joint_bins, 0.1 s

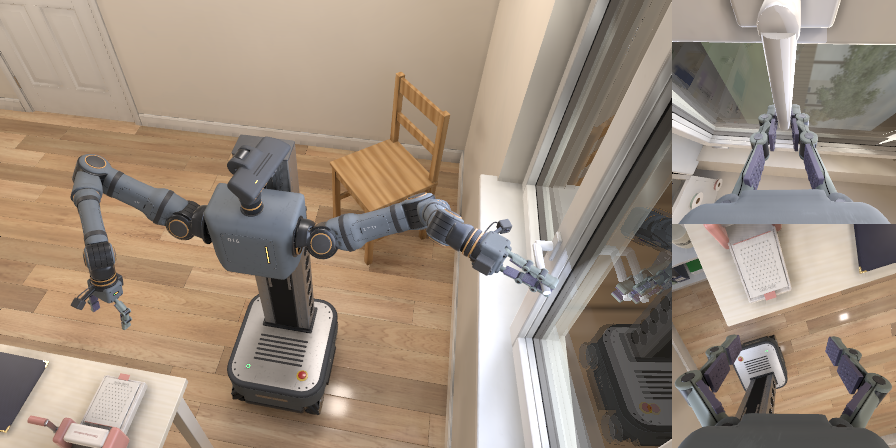R joints 18 118 131 109 -78 -124, 392 -332 989, 26 -9 -96, -32 -95 1, 106. L joints 39 115 87 46 -71 -43, 348 736 1388, 43 90 -8, 0 8 100, 15. Torso joints 549. Camera 985 445 2246, -64 -13 -76, -19 98 -1

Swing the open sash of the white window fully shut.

128 128 128 128 128 128 255 131 125 122 131 134 119 0 128
